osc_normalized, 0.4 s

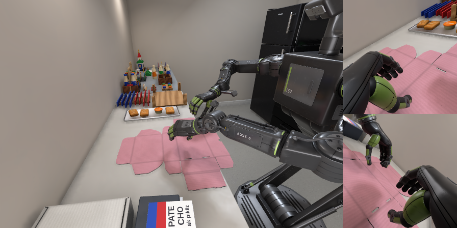R 496 -139 929, 47 26 -85, 73 42 53, 48, tips 15 15 124, 21 78 125, 4 78 125, -12 79 122, -27 81 109. L 607 10 903, 4 -45 -89, -88 41 -25, 48, tips 15 -17 124, 21 -82 126, 4 -79 125, -12 -80 122, -27 -82 109. Base. Camera 687 616 1312, -6 -90 -44, -99 9 -5

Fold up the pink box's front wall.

[-0.329, 0.323, -0.134, 0.082, -0.109, 0.078, 0.00, 0.000, 0.000, 0.000, 0.000, 0.000, 0.000, 0.000, 0.000, 0.000, 0.000, 0.000, 0.000, 0.000, 0.000, 0.000, 0.015, -0.088, -0.212, -0.080, -0.027, -0.035, -0.04, -0.003, 0.011, 0.001, 0.000, 0.008, 0.000, 0.000, 0.000, 0.000, 0.000, 0.000, 0.000, 0.000, 0.000, 0.000, 0.000, 0.000, 0.000]
